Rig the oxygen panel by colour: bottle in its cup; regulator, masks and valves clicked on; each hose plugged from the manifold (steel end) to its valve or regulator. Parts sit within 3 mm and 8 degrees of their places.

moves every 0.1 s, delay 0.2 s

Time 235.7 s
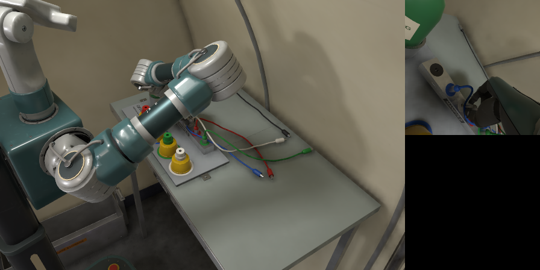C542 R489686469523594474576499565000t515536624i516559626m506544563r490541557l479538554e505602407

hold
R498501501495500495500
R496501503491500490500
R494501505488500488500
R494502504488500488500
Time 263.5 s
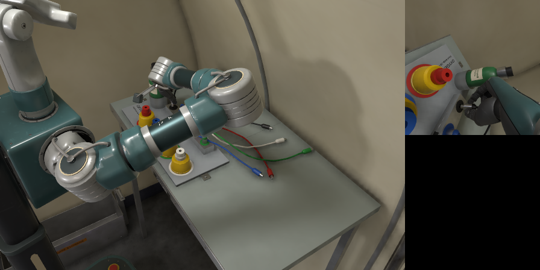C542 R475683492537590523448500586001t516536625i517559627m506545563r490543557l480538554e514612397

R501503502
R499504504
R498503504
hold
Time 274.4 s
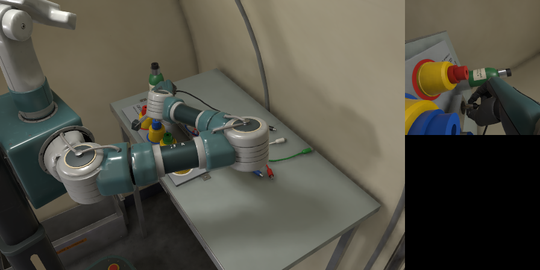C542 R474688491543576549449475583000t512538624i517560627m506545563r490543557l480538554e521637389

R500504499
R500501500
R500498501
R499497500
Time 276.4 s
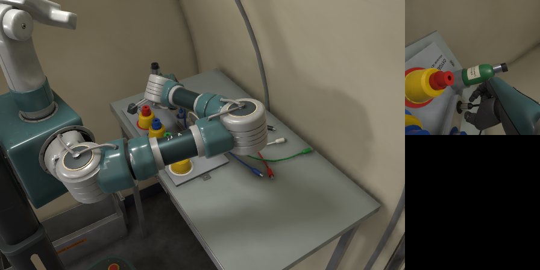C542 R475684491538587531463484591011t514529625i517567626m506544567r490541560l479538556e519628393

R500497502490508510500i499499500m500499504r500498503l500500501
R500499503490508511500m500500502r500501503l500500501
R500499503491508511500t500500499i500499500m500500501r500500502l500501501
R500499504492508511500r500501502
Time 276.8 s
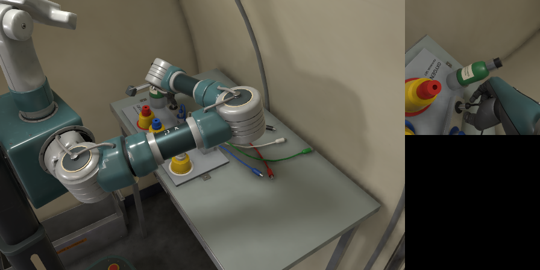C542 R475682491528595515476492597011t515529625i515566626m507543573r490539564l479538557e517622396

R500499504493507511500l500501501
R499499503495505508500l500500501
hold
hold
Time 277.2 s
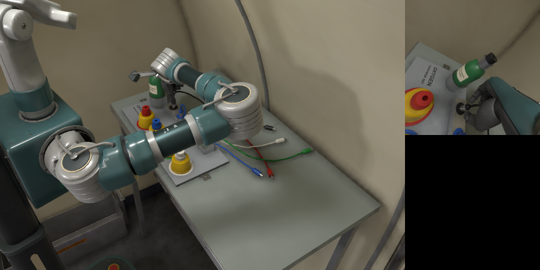C542 R475682493513599503486499599011t515529624i515565625m507543574r490540566l478539559e517622398

hold
R500500501t500504500i500495500
R501501502
R501501502i500495500
Rt500503500i501495500
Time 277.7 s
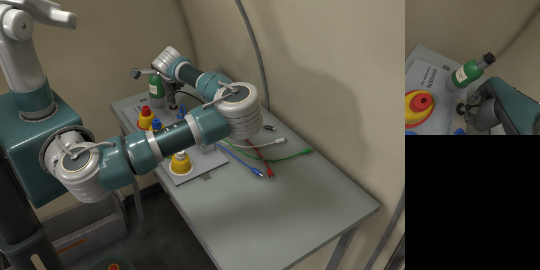C542 R475682493512599502488500599010t515529624i515564626m507543574r490540566l478539559e516622398

Rt500503500i501495500
R498500500t500503500i501495500
R498501500t500503500i500497500
R497502499t500503501i500500499m500500501
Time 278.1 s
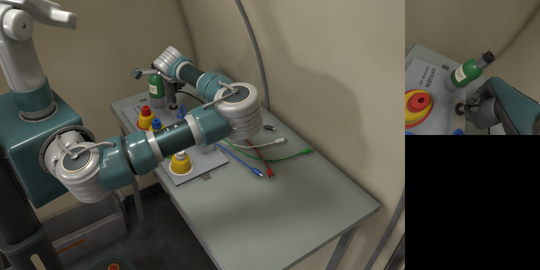C542 R476682493512599502488500599002t515534624i516558626m507543574r490540566l478539559e516622399

R497505499t499500500i500497499
R497507499t501506498i502491497m500500499r500500499
R497507499m500500497r500500497l501501498
hold
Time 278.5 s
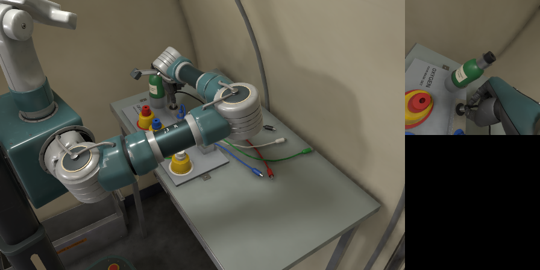C542 R475682493512599502488499599000t515536625i516557625m507543574r490540566l478539559e516622399

Rt501506498m500500497r500500497l501501498
Rm500500497r500501498l500501498
hold
R499507499
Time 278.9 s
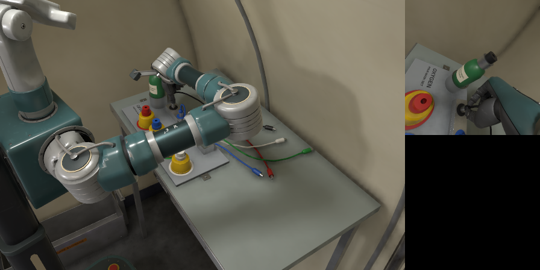C542 R475683493512599503488499599000t515535624i517555625m507544571r490540563l479540557e516623399

R499510500
R499513500
R499515499e500504502
R499517498
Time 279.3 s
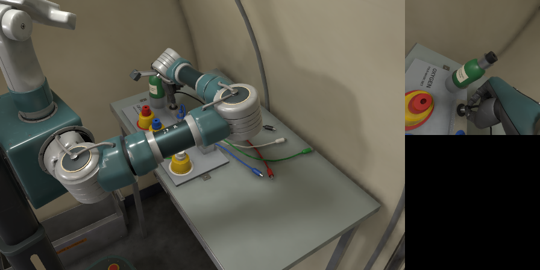C542 R475683493512599503488498599000t514535624i517555625m507544569r490541562l479540556e517623399

R500519498
R500520498
R500520497
R499513498
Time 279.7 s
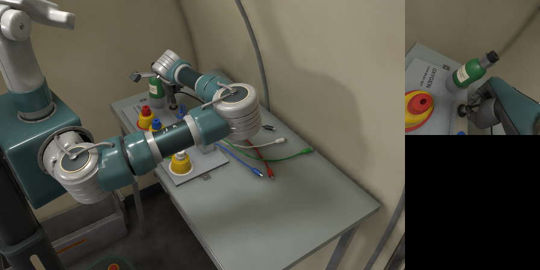C542 R475685494512599503487498599000t512535623i517555625m507544569r490541562l479540556e516623400

R500507498
R500501498498500500500
R500497498
R499495498
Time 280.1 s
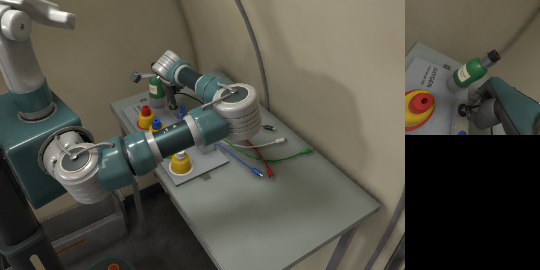C542 R475685493512599503487499599000t512535623i517555625m507544569r490541562l479540556e516623400

Rt502506499r499500499
Ri500493498l500500499
Rm500500498r500500498
Rt501505499r500501497l500500498
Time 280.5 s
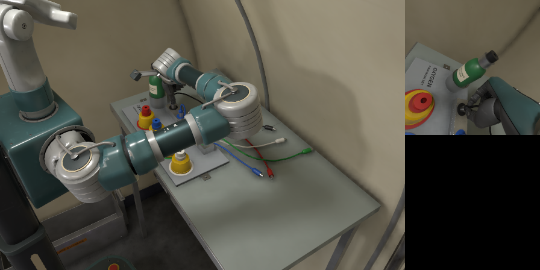C542 R475684493512599502487500599000t514537624i517554625m507543569r490541561l479540556e516622399

Rr500500498
Rt502502499i501497498m500500501r500500501l501500500
R499500500t501495500i499506500m500501503r500500503l501499504
Rt501491501i499512500m500500504r500500504l500499504
R498497500t501490501i499513500m500501504r500500504l500500503
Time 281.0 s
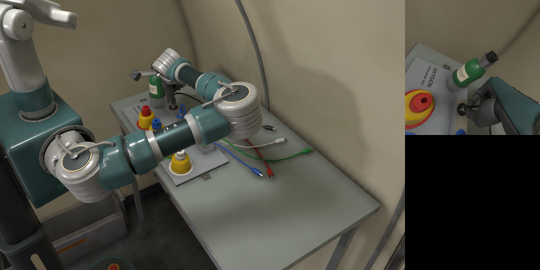C542 R475683493512599502487500599000t514537624i516554626m507544567r490541559l478540554e516622399

R497488500t500493500i499508500r500500502l500500502
R496477499t500497500m499500502r500500502
R498464497
R501457492500502499500m500499501r500499501l500500501
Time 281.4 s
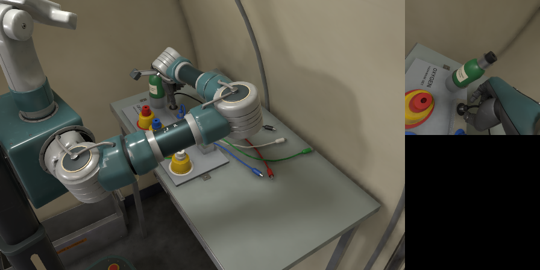C542 R475682493512599502487500599013t515527625i515566625m507544572r490541564l478540558e516621399

R508466483500508499500m500499501r500499501
R513481473500515500500e502484474
R517491468500519500500m500500501
R518494467500520500500
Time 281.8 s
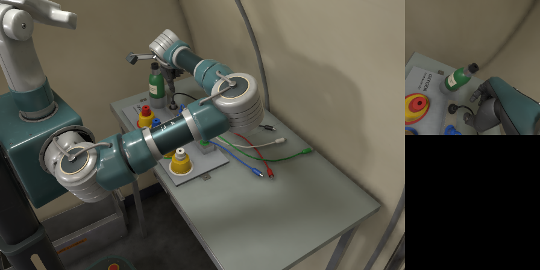C542 R476667490513599502492499600014t515526624i515567625m506544573r490541565l478539559e515614394

R518495467499520499500
R518495467499520499500
R518495467499520499500
R518495467500520500500
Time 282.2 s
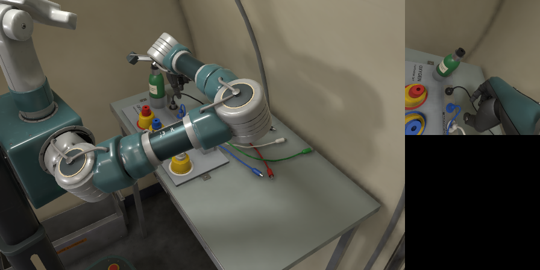C542 R483664476512599498519499598014t515526625i515567625m506544574r490540566l478540559e517610382

R518495467500519500500e499495472
R518494467500519499500
R518494467499520499500
R518495467499520499500
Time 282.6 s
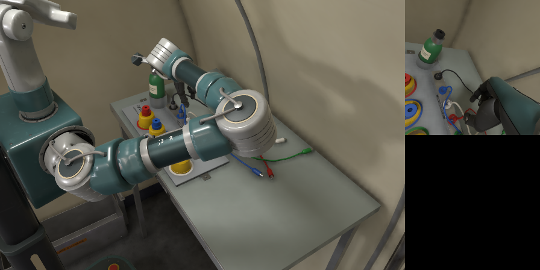C542 R491662462511599495545499589014t515526625i515567625m506544574r490540566l478540559e517608371

R519495467499520500500
R519495467499519500500
R518494467500519499500
R518494467500520499500e495502474
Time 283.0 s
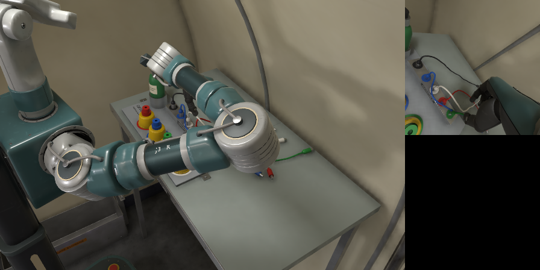C542 R498660448510599492568500574014t515526625i515567625m506544574r490540566l478540559e516608361

R518494467499520499500e495502475
R518494468499519499500e495504476
R517495470499518499500
R515496472500516500500
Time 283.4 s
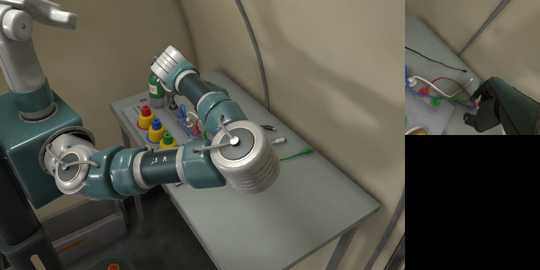C542 R506658435507599489585499553014t515526625i515567625m506544574r490540566l478540559e514609350

R511496478500513500500
R508497484500510500500
R504498492499506499500
hold
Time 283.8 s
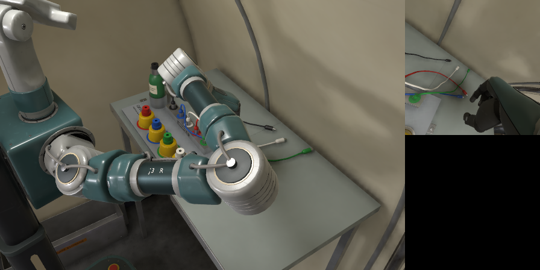C542 R512656423505599488595500532014t515526625i515567625m506544574r490540566l478540559e512612342

hold
R498499500
hold
hold
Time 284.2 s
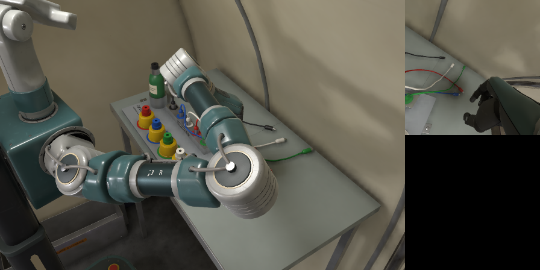C542 R514656421505599487596499527014t515526625i515567625m506544574r490540566l478540559e512612341

R502503507499497499500
R505507515497493497500
R509513523494489495500
R512516528493487493500
R514518531492485493500e506497525
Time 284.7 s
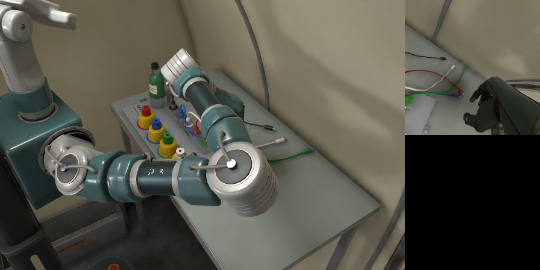C542 R515657423507599485595498531014t515526625i515567625m506544574r490540566l478540559e513612344

R515518532492484492500
R515518532492484492500
R514519532493484492500
R515518533493484492500
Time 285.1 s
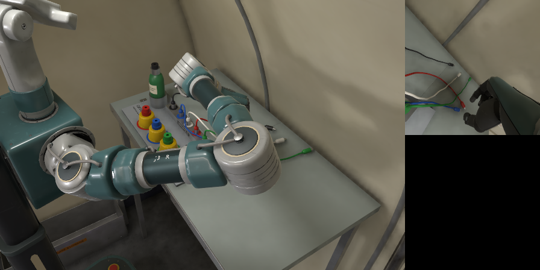C542 R522664435520595477586494550014t515526625i515567625m506544574r490540566l478540559e516610354

R515518532493484492500
R515519532492484492500
R514519532492484493500
R514519532492484493500
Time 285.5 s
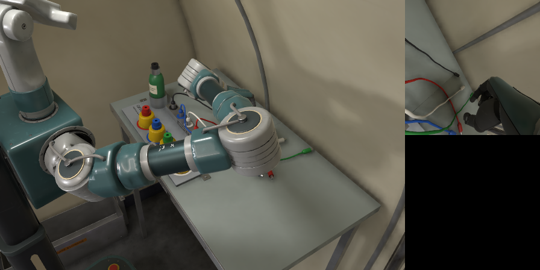C542 R529671447535589472573493568014t515526625i515567625m506544574r490540566l478540559e518612366

R515519531493484492500
R515519531493484492500
R515519530493485492500
R515519527494487493500
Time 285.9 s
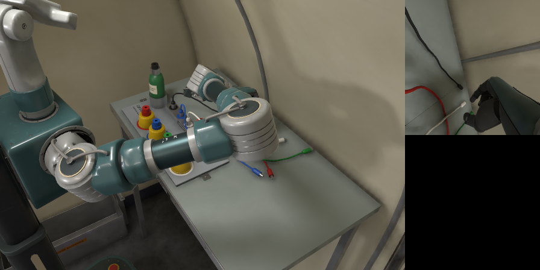C542 R537679460550582471555495583014t515526625i515567625m506544574r490540566l478540559e519615376

R516520523495489495500
R515519516497493497500
R513517510
R507510505
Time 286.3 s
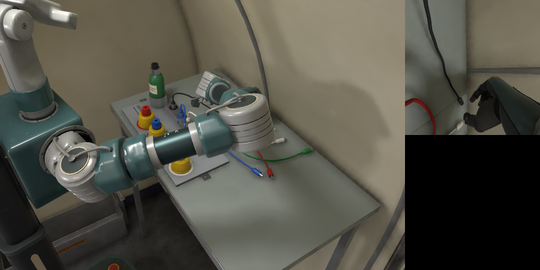C542 R544687471562574474539500592014t515526625i515567625m506544574r490540566l478540559e519618385

hold
hold
hold
hold
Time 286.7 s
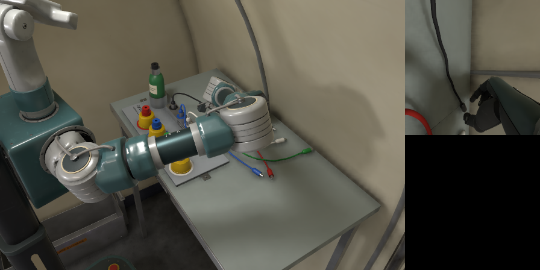C542 R548692474563573475536500593014t515526625i515567625m506544574r490540566l478540559e519621388

R505503500
R512507499
R516512499
R515512499500499500500
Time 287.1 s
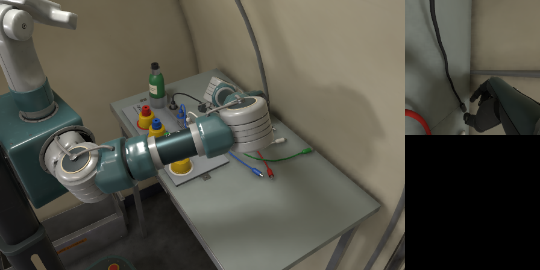C542 R550692474563573475536500593014t515526625i515567625m506544574r490540566l478540559e519622387

R510512499
R505510499e500503502
R500507500e500503503
Re500502502
